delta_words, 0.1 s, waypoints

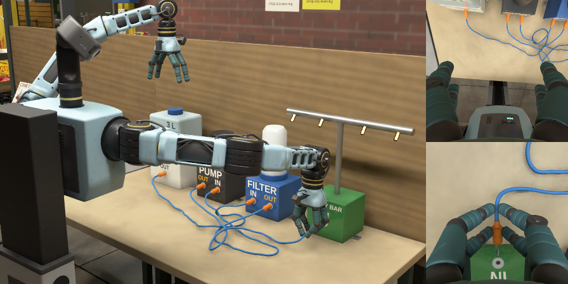R 274 678 1457, -4 100 -4, -74 0 67, 1, tips 19 -9 132, 19 8 132, -19 12 130, -19 -12 130. L -152 279 1806, 0 100 0, 79 0 -61, 112, tips 19 66 131, 19 -66 131, -19 -66 131, -19 66 131. Base. Camera 735, 0 27 96, 100 1 0

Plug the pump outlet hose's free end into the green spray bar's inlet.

R right 17 away 18 tipaway 0 close 1t500539469i500450447m500455459r500546457 L right 0 tipaway 0 B500500500
